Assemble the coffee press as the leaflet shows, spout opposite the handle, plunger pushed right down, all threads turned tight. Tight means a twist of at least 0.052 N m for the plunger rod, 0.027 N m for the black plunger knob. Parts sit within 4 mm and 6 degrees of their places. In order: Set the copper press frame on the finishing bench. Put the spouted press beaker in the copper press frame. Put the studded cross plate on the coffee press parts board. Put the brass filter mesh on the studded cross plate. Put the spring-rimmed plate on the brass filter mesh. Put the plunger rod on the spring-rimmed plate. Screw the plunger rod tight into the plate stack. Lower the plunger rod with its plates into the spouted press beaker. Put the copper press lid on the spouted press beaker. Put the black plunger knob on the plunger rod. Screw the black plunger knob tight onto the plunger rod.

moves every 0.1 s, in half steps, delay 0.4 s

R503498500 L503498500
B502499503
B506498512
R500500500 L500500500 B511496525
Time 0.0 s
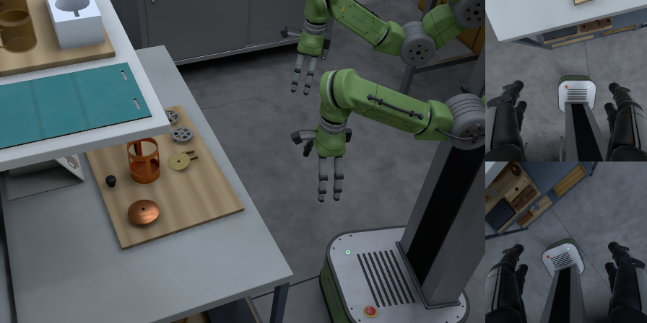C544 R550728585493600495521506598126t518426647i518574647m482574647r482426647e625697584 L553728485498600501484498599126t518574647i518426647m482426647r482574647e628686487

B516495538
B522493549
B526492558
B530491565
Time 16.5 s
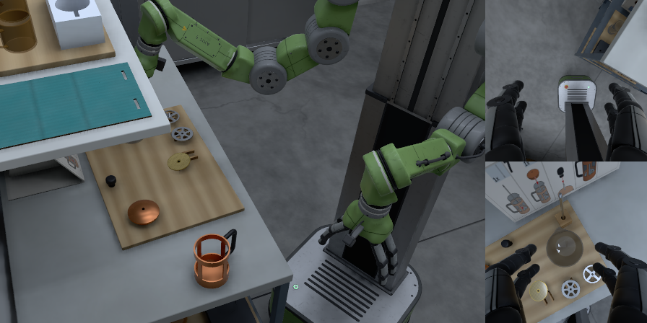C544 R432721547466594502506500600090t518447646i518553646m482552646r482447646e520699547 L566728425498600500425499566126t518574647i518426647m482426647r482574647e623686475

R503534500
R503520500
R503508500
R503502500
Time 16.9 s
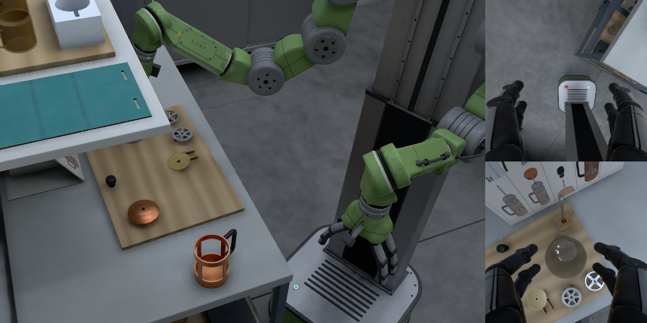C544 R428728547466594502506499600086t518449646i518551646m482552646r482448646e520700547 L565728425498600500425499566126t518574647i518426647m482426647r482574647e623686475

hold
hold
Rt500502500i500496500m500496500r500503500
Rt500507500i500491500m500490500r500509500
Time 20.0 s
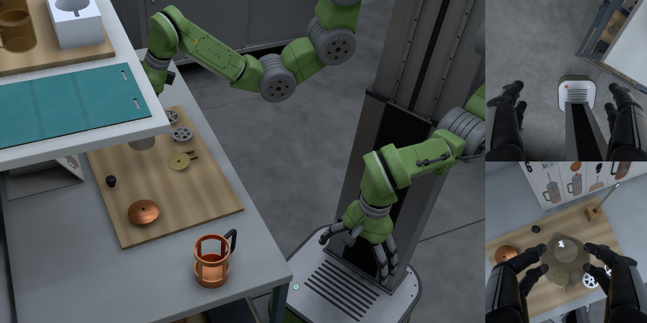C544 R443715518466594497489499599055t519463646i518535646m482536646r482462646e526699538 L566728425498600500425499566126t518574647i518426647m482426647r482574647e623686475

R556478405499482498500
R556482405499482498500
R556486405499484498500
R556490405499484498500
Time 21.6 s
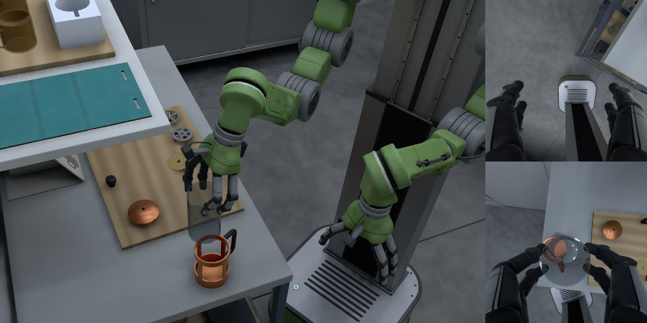C544 R488707438473595483446499584055t519463646i518535646m482536646r482462646e536689505 L566728425498600500425498566126t518574647i518426647m482426647r482574647e623686475

hold
hold
hold
hold
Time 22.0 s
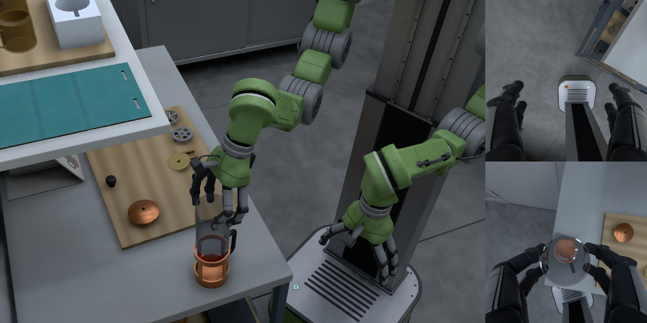C544 R490707434473595483444499583055t519463646i518535646m482536646r482462646e536688504 L566728425498600500425498566126t518574647i518426647m482426647r482574647e623686475

R500498503
hold
R500498503i501459484m501459485r501542485
Ri501459484m501459485r501542485
Ri501459484m501459485r501542485
Ri501459484m501459485r501542485
Ri501459484m501459485r501542485
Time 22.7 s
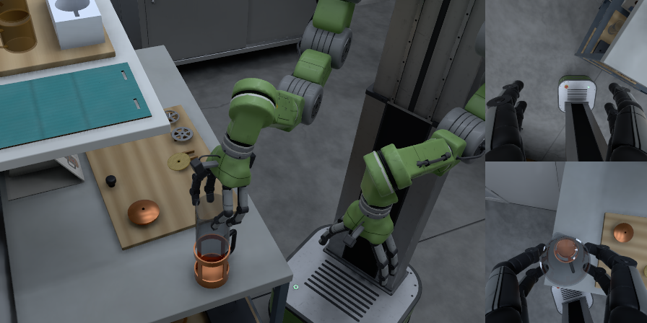C544 R490707434473595483444499583055t519463646i518535646m482536646r482462646e536688504 L566728425498600500425498566126t518574647i518426647m482426647r482574647e623686475

Ri501459484m501459485r501542485
Ri501459484m501459485r501542485
Ri501459484m501459485r502542485
Ri502459484m502459485r502542485
Ri502459484m502459485r502542485e506484511
R501506504499498498500i502459484m502459485r502542485e503492510
R499516506i502459484m502459485r502542485e501502512
R498518504498498501500i502459484m502459485r502542485e500508507
R500514503i502459484m502459485r502542485e502508506
R501510502i502459484m502459485r502542485
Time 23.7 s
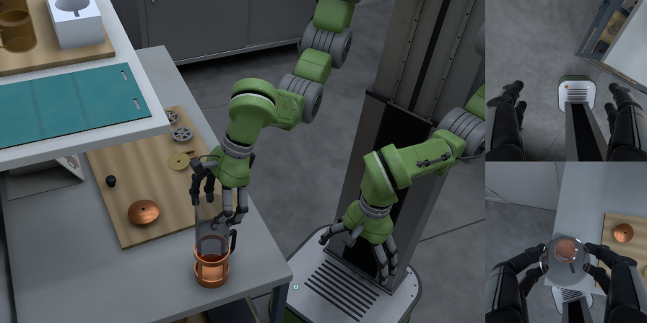C544 R490708434474595482443500582055t519463646i518535646m482536646r482462646e536687505 L566728425498600500425498566126t518574647i518426647m482426647r482574647e623686475

R501508502i502459484m502459485r502542485
R502506503i502459484m502459485r502542485
Ri502459484m502459485r502542485
Ri502459484m502459485r502542485
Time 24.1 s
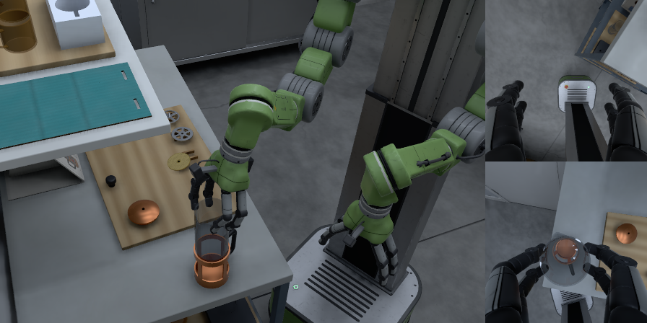C544 R489711434474595482443500582055t519463646i518535646m482536646r482462646e537689506 L566728425498600500425498566126t518574647i518426647m482426647r482574647e623686475

Ri502459484m502459485r502542485
R501500502i502459484m502459485r502542485
R501516502i502459484m502459485r502542485
R501536502i502459484m502459485r502542485
R501548502i502459484m502459485r502542485
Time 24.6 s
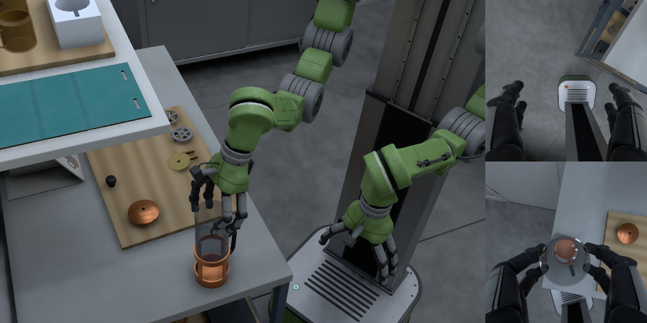C544 R489712435474595482442500582055t519463646i518535646m482536646r482462646e537689507 L566728425498600500425498566126t518574647i518426647m482426647r482574647e623686475

R501550502i502459484m502459485r502542485
R500546503500500500500i502459484m502459485r502542485
R501538502i502459484m502459485r502542485
R502522503i502459484m502459485r502542485
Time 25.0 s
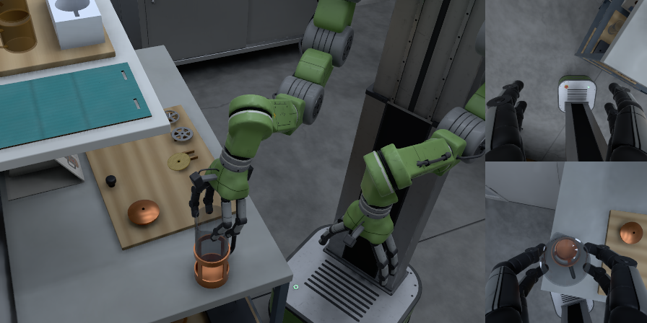C544 R489719434474595482443500582055t519463646i518535646m482535646r482462646e538692508 L566728425498600500425498566126t518574647i518426647m482426647r482574647e623686475

R502508503i502459484m502459485r502542485
Ri502459484m502459485r502542485
R501498502i502459484m502459485r502542485
Ri502459484m502459485r502542485
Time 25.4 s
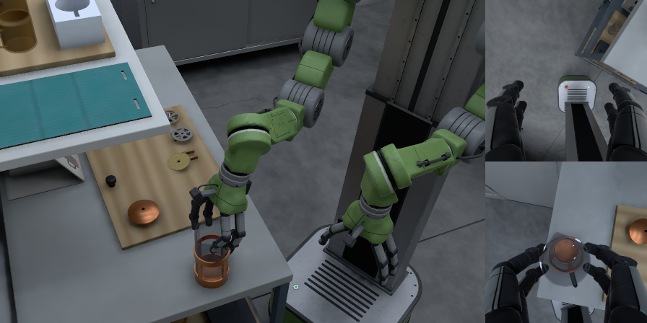C544 R489727434474595482443500582055t519463646i518535646m482535646r482462646e539696510 L566728425498600500425498566126t518574647i518426647m482426647r482574647e623686475

Ri502459484m502459485r502542485
Ri502459484m502459484r502542485
R501500502502500499500i502459484m502459484r502542485
R501504502i502459484m502459485r502542485
R500504503502500499500i502459484m502459485r502542485
R500504503i502459484m502459485r502542485
R501504502i502459484m502459485r503542485
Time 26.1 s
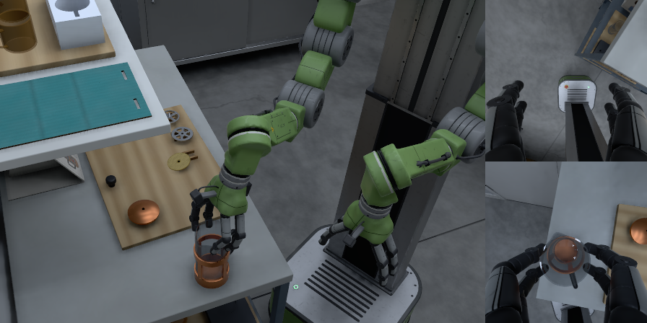C544 R489728434474595483443499582055t519463646i518535646m482535646r482462646e539696510 L566728425498600500425498566126t518574647i518426647m482426647r482574647e623686475

R501506502i503459485m503459485r503542485
R502510503i503459485m503459485r503542485
R502514503i503459485m503459485r503542485
R501498502i503459485m503459485r503542485
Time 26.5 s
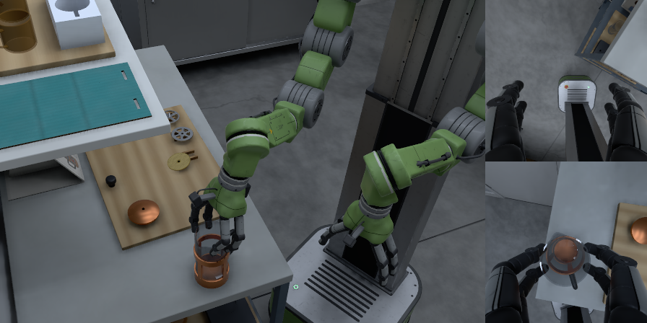C544 R489729434475595483443499582055t519463646i518535646m482535646r482462646e538696510 L566728425498600500425498566126t518574647i518426647m482426647r482574647e623686475

Ri503459485m503459485r503542485
Ri503459484m503459485r503543485
R500498503i503459484m503459485r503543485
Ri503459485m503459485r503543485
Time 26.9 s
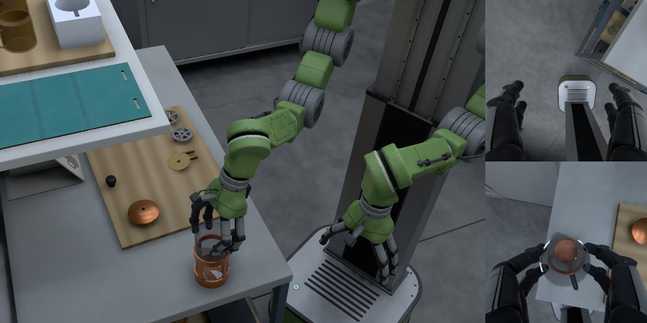C544 R489729434474595483443499582055t519463646i518535646m482535646r482462646e538696509 L566728425498600500425498566126t518574647i518426647m482426647r482574647e623686475

Ri503459485m503459485r503543485
R502496503i503459485m503459485r503543485
R502492503i503459485m503459485r503543485
R501490502i503459485m503459485r503543485
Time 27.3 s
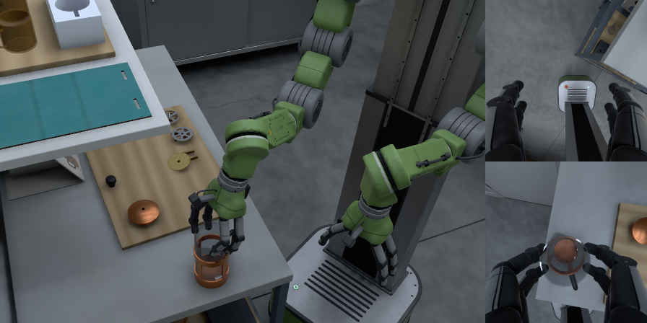C544 R489729434475595483443499582055t519463646i518535646m482535646r482462646e538696510 L566728425498600500425498566126t518574647i518426647m482426647r482574647e623686475

R501492502i503459485m503459485r503543485
Ri503459485m503459485r503543485
Ri503459485m503459485r503543485
Ri503459485m503459485r503543485
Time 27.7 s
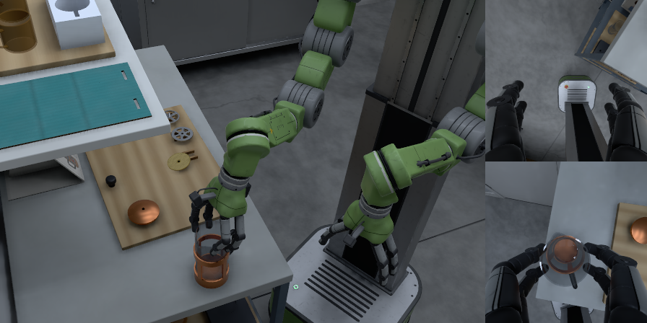C544 R489728434475595483443499582055t519463646i518535646m482535646r482462646e538696510 L566728425498600500425498566126t518574647i518426647m482426647r482574647e623686475

Ri503459485m503459485r503543485
R501502502i503459485m503459485r503543485
R501504502502500499500i503459485m503459485r503543485
R501506502i503459485m503459485r503543485
R502506503i503459485m503459485r503543485
R502508503i503459485m503459485r503543485
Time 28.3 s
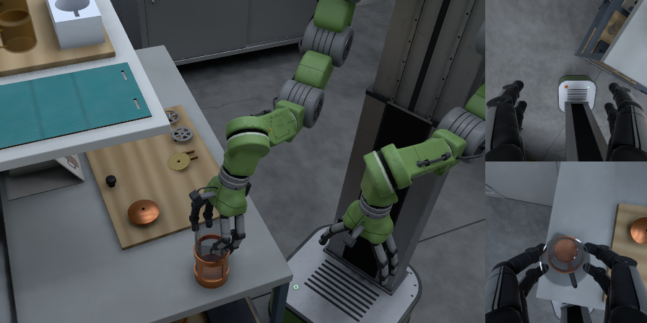C544 R489728434475595483443499582055t519463646i518535646m482535646r482462646e538696510 L566728425498600500425498566126t518574647i518426647m482426647r482574647e623686475

R501498502i503459485m503459485r503543485
Ri503459485m503459485r503543485
Rt499527492i503459485m503459485r503543485
Ri503459485m503459485r503543485
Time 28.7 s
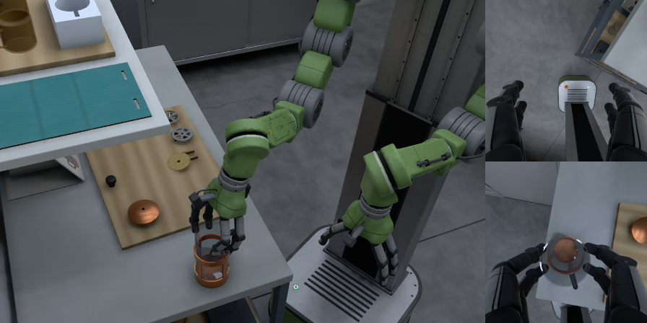C544 R489729434475595484443499582055t519463646i518535646m482535646r482462646e538696509 L566728425498600500425498566126t518574647i518426647m482426647r482574647e623686475

Ri503459485m503459485r503543485
R502496503i503459485m503459485r504543485
Ri504459485m504459485r504543485
R502494503i504459485m504459485r504543485
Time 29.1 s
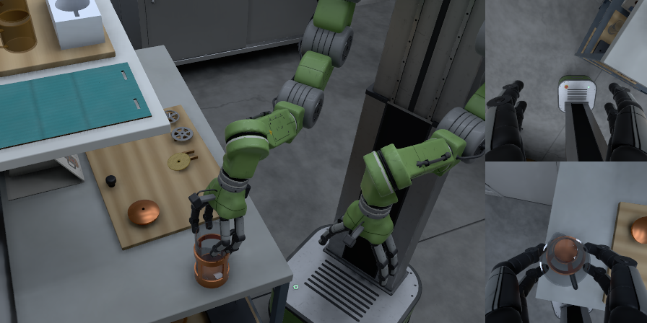C544 R489729434475596484443499582055t519463646i518535646m482535646r482462646e538695509 L566728425498600500425498566126t518574647i518426647m482426647r482574647e623686475

R501490502i504459485m504459485r504543485
R501490502i504459485m504459485r504543485
Ri504459485m504459485r504543485
Ri504459485m504459485r504543485
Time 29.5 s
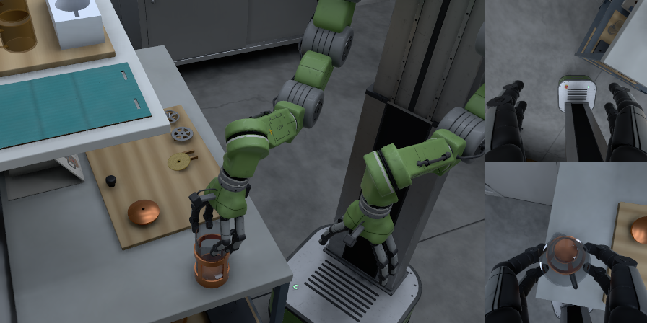C544 R489729434475595484443499582055t519463646i518535646m482535646r482462646e538695509 L566728425498600500425498566126t518574647i518426647m482426647r482574647e623686475

Ri504459485m504459485r504543485
Ri504459485m504459485r504543485
R501500504i504459485m504459485r504543485
R501504504497500500500i504459485m504459485r504543485
R502506503i504459485m504459485r504543485
R502504503i504459484m504459485r504543485
R501504502i504459485m504459485r504543485
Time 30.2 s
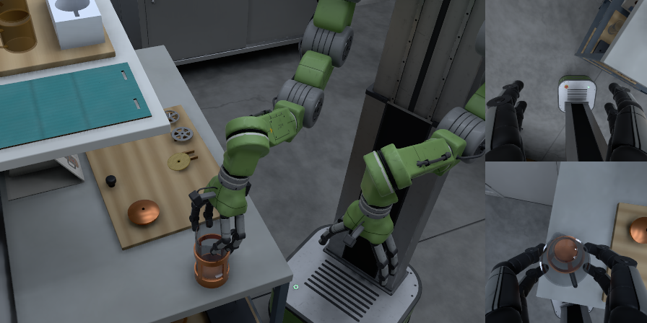C544 R489728435475595484443499582055t519463646i518535646m482535646r482462646e538695509 L566728425498600500425498566126t518574647i518426647m482426647r482574647e623686475

R501506502i504459485m504459485r504543485
R502498503i504459484m504459485r504542485
Ri504459484m504459485r504542485
Ri504459485m504459485r504543485
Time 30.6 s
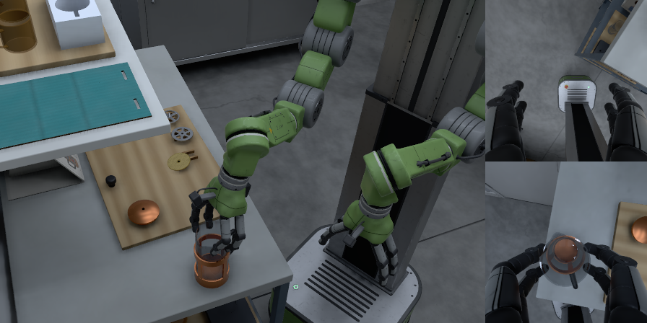C544 R489729435475595483443500582055t519463646i518535646m482535646r482462646e538696510 L566728425498600500425498566126t518574647i518426647m482426647r482574647e623686475

R501498502i504459485m504459485r504543485
Ri504459485m504459485r504543485
Ri504459484m504459485r504542485
Ri504459484m504459485r504543485
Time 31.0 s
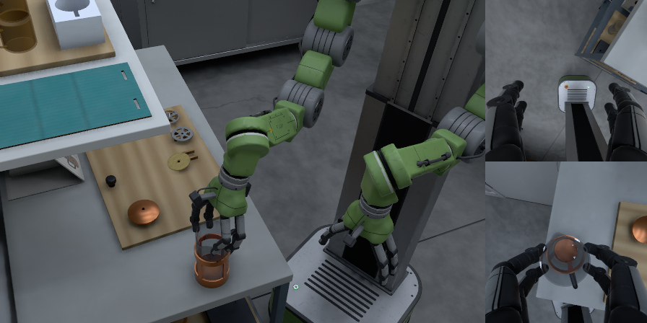C544 R490729435475595483443500582055t519463646i518535646m482535646r482462646e538696510 L566728425498600500425498566126t518574647i518426647m482426647r482574647e623686475

R501492502i504459485m504459485r504543485
R501490502i504459485m504459485r504543485
R501490502t498527492i504459485m504459485r504543485
Ri504459484m504459484r504543485
Ri504459484m504459484r504542485
Ri504459484m504459484r504542485
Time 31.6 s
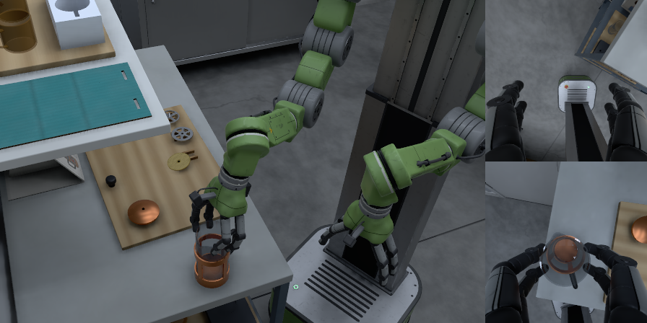C544 R490728435475595483442500582055t519463646i518535646m482535646r482462646e538696510 L566728425498600500425498566126t518574647i518426647m482426647r482574647e623686475

R501500502i504460485m504459485r504542486
R501502502i504460485m504459485r504542486
R502506503i504460485m504459485r504542486
R502506503i504460485m504459485r504542486
R501504502i504460484m504459484r504542485
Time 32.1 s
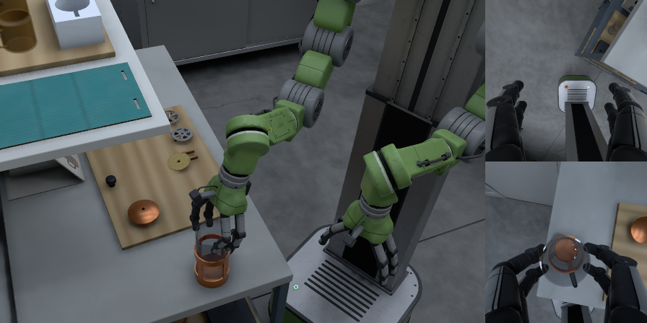C544 R490728435475595483443500582055t518463646i518535646m482535646r482462646e538695510 L566728425498600500425498566126t518574647i518426647m482426647r482574647e623686475

R500504503i504460484m504459484r504542485
R500508503i504460485m504459485r504542486
R501512502i504460485m504459485r504542486
R501498502i504460485m504459485r504542486
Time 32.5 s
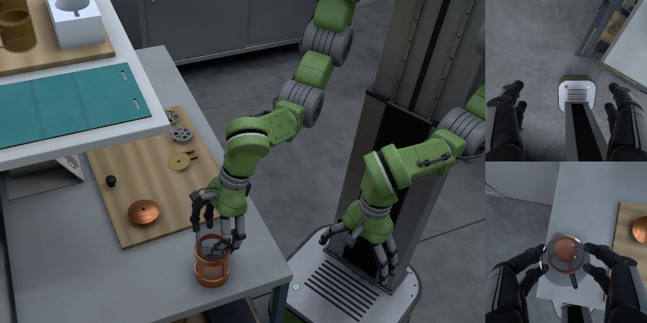C544 R490729435475595483443500582055t518463646i518535646m482536646r482462646e538696510 L566728425498600500425498566126t518574647i518426647m482426647r482574647e623686475

Ri504460485m504459485r504542486
Ri504460485m504459485r504542486
Ri504460485m504459485r504542486
R502498503i504460485m504459485r504542486
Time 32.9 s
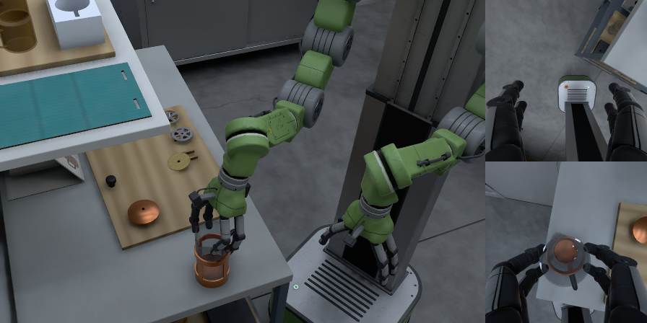C544 R489729435475595482443500582055t518463646i518535646m482536646r482462646e538696510 L566728425498600500425498566126t518574647i518426647m482426647r482574647e623686475

Ri504460485m504459485r504542486
R502498503i504460485m504459485r504542486
R501494502i504460485m504459485r504542486
R501490502i504460485m504459485r504542486
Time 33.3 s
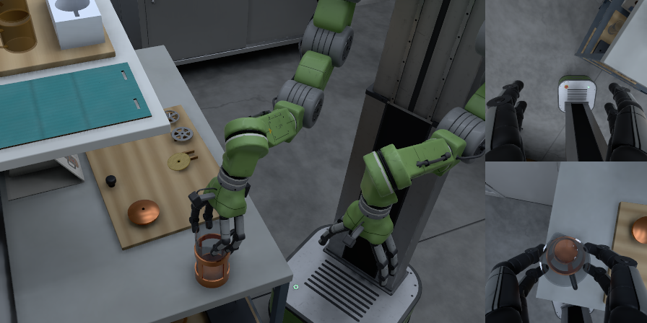C544 R489729435476595483443500582055t518463646i518535646m482535646r482462646e538696510 L566728425498600500425498566126t518574647i518426647m482426647r482574647e623686475

R501490502i504460485m504459485r504542486
Ri504460485m504459485r504542486
Ri504460485m504459485r504542486
Ri504460485m504459485r504542486
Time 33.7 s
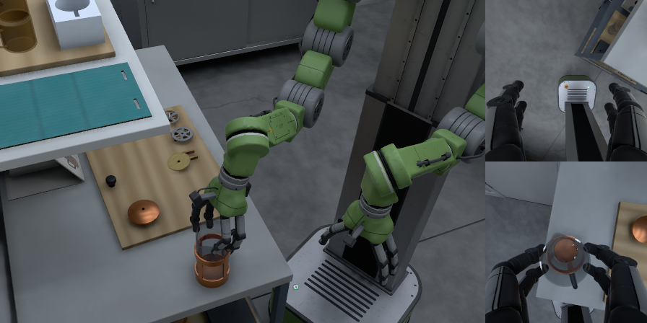C544 R490729435476595483442500582055t518463646i518535646m482535646r482462646e538696510 L566728425498600500425498566126t518574647i518426647m482426647r482574647e623686475

R501500502i504460485m504459485r504542486
R501502502i504460485m504459485r504542486
R501506502i504460485m504459485r504542486
R501506502i504460485m504459485r504542486
R501504502i504460485m504459485r504542486
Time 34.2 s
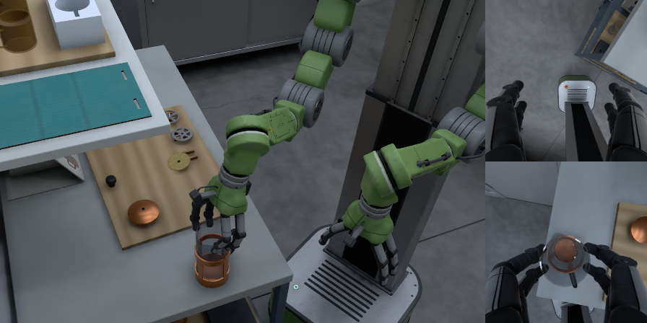C544 R490728435475595483443500582055t518463646i518535646m482535646r482462646e538696510 L566728425498600500425498566126t518574647i518426647m482426647r482574647e623686475

R502508503i504460485m504459485r504542486
R502512503i504460485m504459485r504542486
R501498502i504460485m504459485r504542486
Ri504460485m504459485r504542486
